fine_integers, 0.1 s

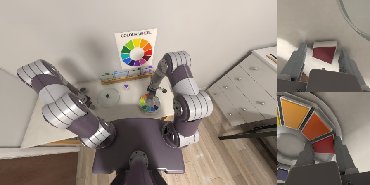R 395 -115 831, 0 0 -100, 97 -24 0, 38. L 294 410 822, 0 0 -100, -44 -90 0, 60. Base. Head 0 60. Camera 9 1 1560, 50 0 -87, 0 -100 0
39512,-11505,83118,24686,19424,-38,3788,29355,41006,82222,-30581,7106,-47,5990,0,0,0,-14,10510

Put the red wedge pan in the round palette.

39497,-11524,83149,24676,19435,-62,5288,29338,40987,82213,-30593,7109,-35,3490,3,2,0,-11,10503
